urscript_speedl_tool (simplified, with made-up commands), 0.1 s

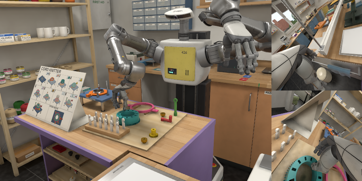R -100 436 1130, 0 100 0, -74 0 68, 34, tips 14 25 134, 25 76 136, 7 76 136, -11 43 71. L 316 167 757, 0 100 0, -14 0 99, 104, tips 9 10 133, 25 -112 135, 6 -113 135, -11 -113 131. Base. Camera 1362, -1 30 96, 100 5 0

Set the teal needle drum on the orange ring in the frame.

right: speedl(in_tool([0.004, 0.002, 0.004, -0.01, 0.00, -0.09]), a=5)
right: rq_move(170)
right: set_thumb([0.000, 0.000, 0.000])
right: set_index([0.000, 0.000, 0.000])
right: set_middle([0.000, 0.000, 0.000])
right: set_ring([0.000, 0.000, 0.000])
left: speedl(in_tool([0.000, 0.000, 0.000, 0.00, 0.00, 0.00]), a=5)
left: rq_move(0)
left: set_thumb([0.000, 0.000, 0.000])
left: set_index([0.000, 0.000, 0.000])
left: set_middle([0.000, 0.000, 0.000])
left: set_ring([0.000, 0.000, 0.000])
set_base([0.000, 0.000, 0.00])
